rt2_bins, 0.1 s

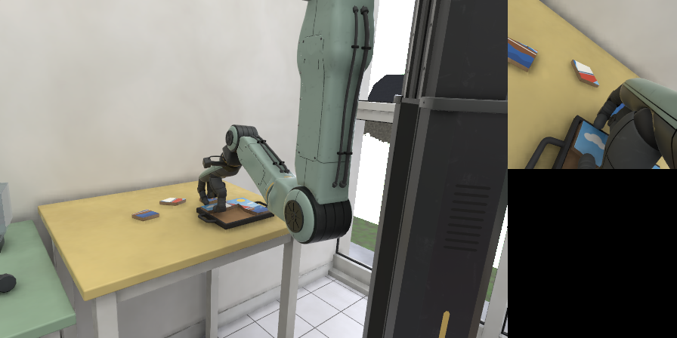R 370 -328 776, 0 0 -100, 71 -70 0, 25, tips 23 24 130, 23 84 130, 8 54 76, -13 51 68. Camera 94 597 1138, 16 -96 -24, -98 -17 4

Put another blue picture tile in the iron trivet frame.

0 128 128 128 128 128 128 189 128 128 128 128 128 128 128 128 128 128 128 128
